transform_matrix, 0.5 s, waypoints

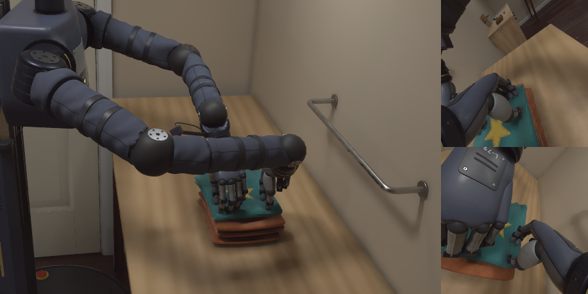R 605 -213 85, 0 -1 -100, -2 100 -1, 27, tips 15 25 124, 23 67 125, 6 67 125, -10 40 66, -21 39 59. L 484 -239 85, 2 -4 -100, -36 93 -4, 26, tips 15 -27 125, 21 -68 126, 4 -67 125, -12 -68 122, -27 -70 109. Camera 378 -1441 864, 7 89 -46, 100 -4 7
right matrix: -1.000 -0.016 0.003 0.605 -0.016 1.000 -0.013 -0.213 -0.003 -0.013 -1.000 0.085; gripper: 0.027; thumb: 0.015 0.025 0.124; index: 0.023 0.067 0.125; middle: 0.006 0.067 0.125; ring: -0.010 0.040 0.066; little: -0.021 0.039 0.059
left matrix: -0.934 -0.356 0.018 0.484 -0.357 0.934 -0.036 -0.239 -0.004 -0.040 -0.999 0.085; gripper: 0.026; thumb: 0.015 -0.027 0.125; index: 0.021 -0.068 0.126; middle: 0.004 -0.067 0.125; ring: -0.012 -0.068 0.122; little: -0.027 -0.070 0.109

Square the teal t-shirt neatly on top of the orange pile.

right matrix: -1.000 -0.015 0.001 0.607 -0.015 1.000 -0.016 -0.220 -0.001 -0.016 -1.000 0.080; thumb: 0.015 0.025 0.125; index: 0.024 0.066 0.125
left matrix: -0.934 -0.356 0.015 0.486 -0.357 0.934 -0.035 -0.243 -0.001 -0.038 -0.999 0.081; gripper: 0.028; thumb: 0.015 -0.026 0.125; index: 0.021 -0.069 0.126; middle: 0.004 -0.069 0.126
